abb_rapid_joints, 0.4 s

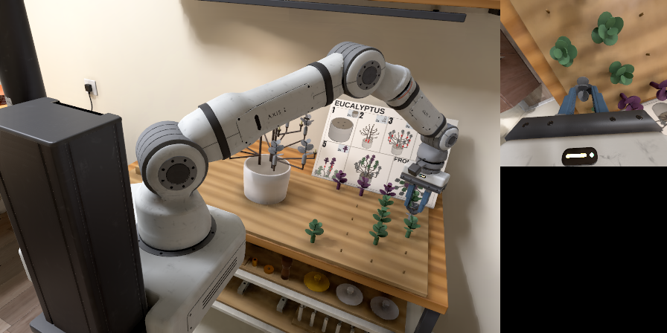R joints 41 63 62 0 56 -21, 585 -460 926, -1 0 -100, 34 94 0, 29. Torso joints 613. Base. Camera -368 -353 1466, 80 36 -48, 44 -90 5
MoveAbsJ [41.1,63.2,61.6,-0.3,55.6,-21.2], vmax, fine, tool0;
g_MoveTo 29.0;
Set_torso [612.7];
Set_base [0.0,0.0,0.0];

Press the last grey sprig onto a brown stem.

MoveAbsJ [41.1,63.3,61.4,-0.3,55.7,-21.2], vmax, fine, tool0;
g_MoveTo 0.0;
Set_base [0.1,0.0,0.0];
